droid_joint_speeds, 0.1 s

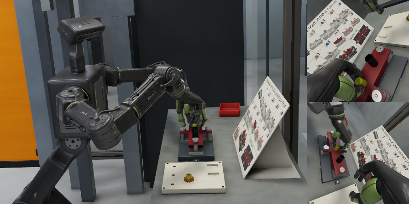R joints 84 58 -61 110 91 -76 6, 468 -197 185, 1 0 -100, 70 71 1, 34, tips 15 22 124, 24 71 126, 6 71 125, -10 40 66, -21 39 60. L joints 84 29 -79 109 60 -75 52, 485 8 96, -1 0 -100, -87 49 1, 13, tips 15 -33 124, 25 -62 125, 5 -60 124, -10 -41 58, -21 -39 53. Torso joints 393. Base. Camera 525 -1689 703, -12 95 -28, 99 10 -7

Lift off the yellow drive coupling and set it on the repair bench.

[0.00, 0.01, 0.00, 0.01, 0.00, 0.00, 0.01, 0.65, 0.000, 0.000, 0.000, 0.000, 0.000, 0.000, 0.000, 0.000, 0.000, 0.000, 0.000, 0.000, 0.000, 0.000, 0.000, 0.05, 0.00, 0.04, 0.01, 0.06, -0.05, -0.01, 1.00, 0.000, 0.000, 0.000, 0.000, 0.000, 0.000, 0.000, 0.000, 0.000, 0.000, 0.000, 0.000, 0.000, 0.000, 0.000, 0.000, 0.000, 0.000, 0.00]
